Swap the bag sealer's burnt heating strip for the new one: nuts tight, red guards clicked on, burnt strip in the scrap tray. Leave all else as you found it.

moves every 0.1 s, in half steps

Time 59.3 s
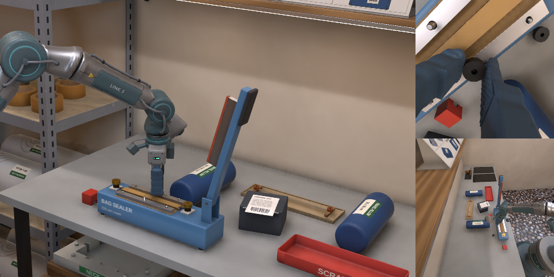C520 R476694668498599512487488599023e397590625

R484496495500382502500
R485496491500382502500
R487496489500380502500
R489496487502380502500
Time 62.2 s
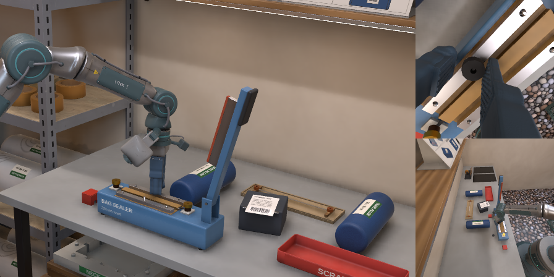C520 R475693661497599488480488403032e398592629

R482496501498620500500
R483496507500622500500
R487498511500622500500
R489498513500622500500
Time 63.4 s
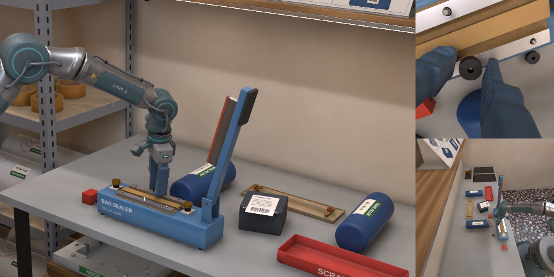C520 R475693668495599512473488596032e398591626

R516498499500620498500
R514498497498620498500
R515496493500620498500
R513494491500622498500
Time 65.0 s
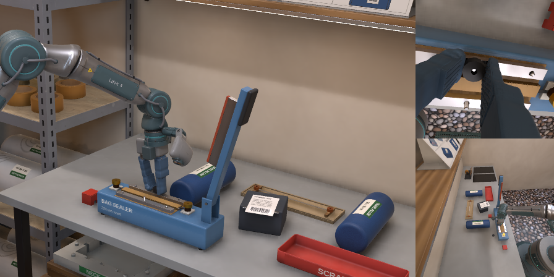C520 R478693662509599492580488441023e395589628

R502496506500430500500
R501496510500396500500
R501496512502384500500
R497496512502384500500
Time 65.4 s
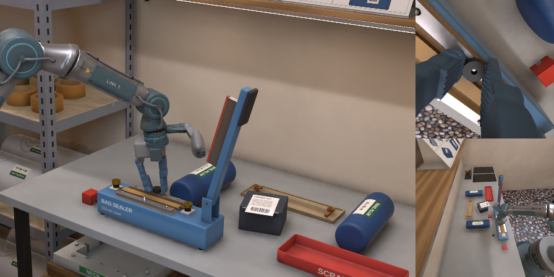C520 R479693665511599501599489510023e394588627

R495496512500384500500
R493496512500384500500
R491496509502384500500
R489496507502386500500
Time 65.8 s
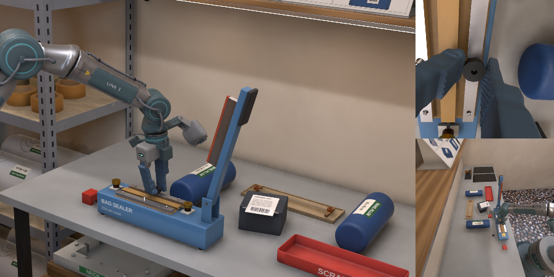C520 R478693667506599509558489581023e395588625

R488496505500386500500
R486496503500384500500
R486496501502384500500
R486496497502384500500
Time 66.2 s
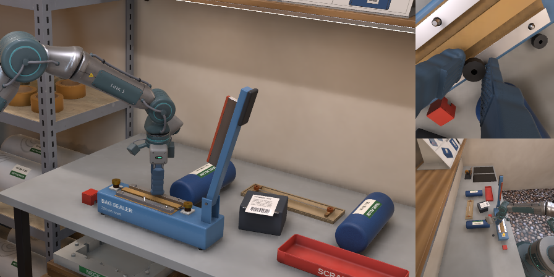C520 R475693667497599511478488597023e397590625

R486496495502384500500
R486496493500384500500
R489496491500384502500
R491496489500384502500
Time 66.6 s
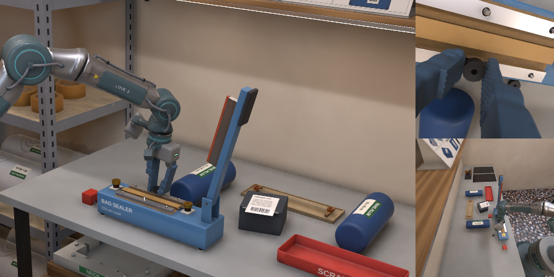C520 R473693666489599506413488548023e399591626

R493496487500384502500
R497496488500384502500
R499496486500384500500
R501496488500384500500
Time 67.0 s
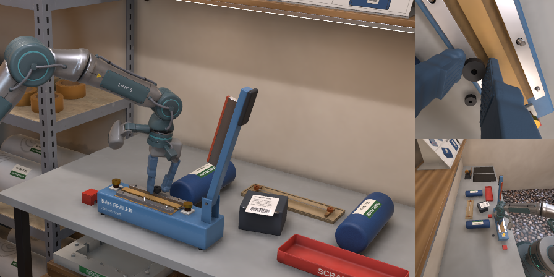C520 R473693663488599496407487466023e401593628

R503496488500384500500
R507496490500384500500
R509496491498384500500
R509496493498384500500
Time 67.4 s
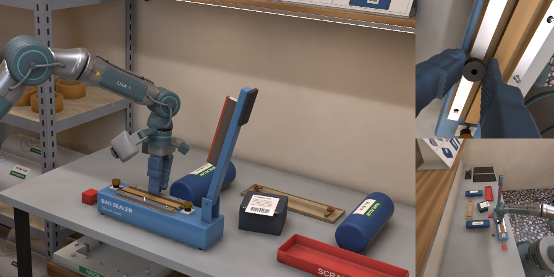C520 R475693661494599489463488408023e400593629

R510496497500384498500
R508496499500410498500
R502496498500456498500
R500496500500488500500
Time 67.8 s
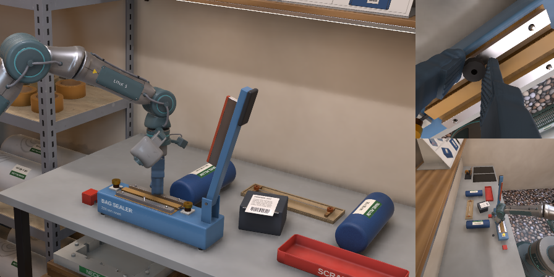C520 R476693661500599488514488402023e398591629

hold
hold
R498496500500500498510
R498496500500500498509
hold
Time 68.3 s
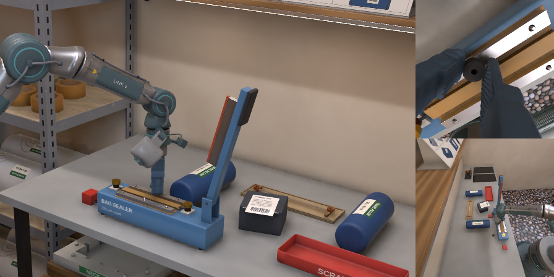C520 R476693661501599488514488402028e398591629

hold
R494496498500528500500
R486496495500574500500
R482498497500608500500
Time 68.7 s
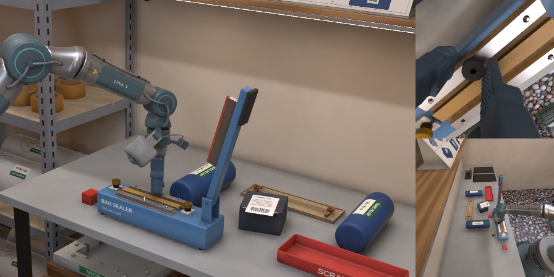C520 R475693661498599488490488401032e398591629

R482498503500620500500
R483496507500622502500
R487496511500622502500
R491498513500622500500
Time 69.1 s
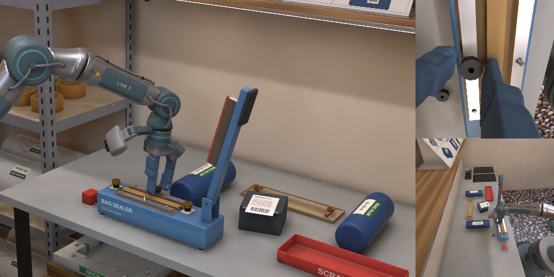C520 R472693662489599493417487445032e400593629

R493498516500620500500
R495496516500620500500
R499496516502620500500
R505498514502620500500
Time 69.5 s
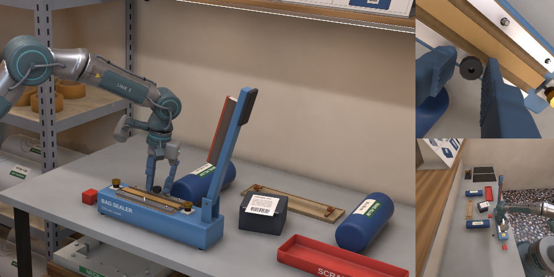C520 R472693666487599503405487529032e400592627

R507498513500620500500
R511496511500622498500
R513496509500622498500
R514496503500620498500
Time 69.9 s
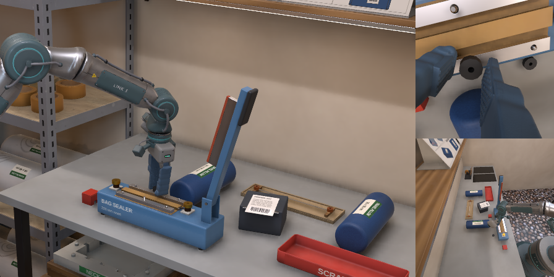C520 R474693668494599511463488592032e398591626

R516498499500620498500
R514496497500620498500
R513496493500620498500
R513496491500622498500
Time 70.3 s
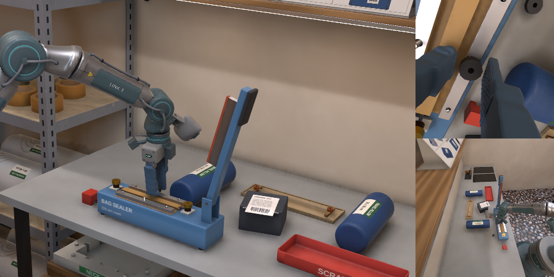C520 R478693668504599510547489587032e396589625

R509498487500622498500
R507498484498620498500
R503496482498620500500
R499496482498622500500
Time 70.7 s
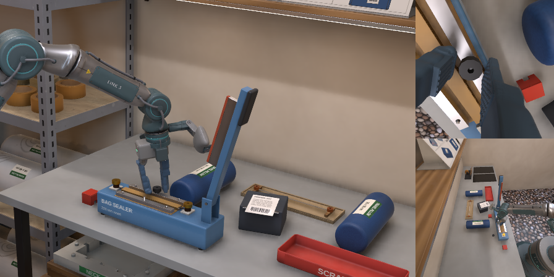C520 R480693665511599502598489519032e395588626

R495498482498622500500
R493498485498606498500
R491498491498578498500
R490496495498546500468
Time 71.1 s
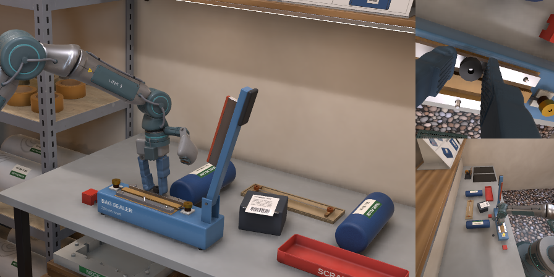C520 R479693662510599493584488447032e395589628

hold
hold
R498498500500500500500
hold
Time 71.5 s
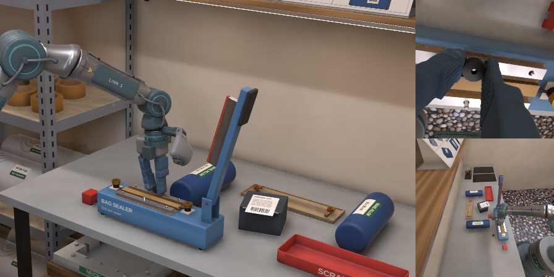C520 R478693662509599492579488440023e395589628

hold
R500496500500474500500
R502496506502428500500
R503496510502396500500
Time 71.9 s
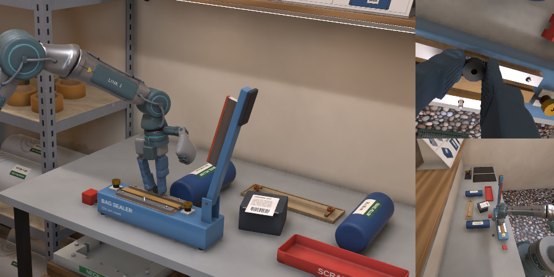C520 R479693663510599494591489459023e395589628

R501496512500386500500
R499496512500384500500
R495496512502384500500
R493496512502384500500
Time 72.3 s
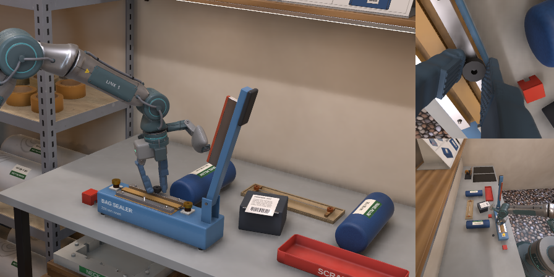C520 R479693666510599504591489540023e394588626

R491496509502384500500
R489496507502384500500
R488496505502384500500
R486496503502384500500
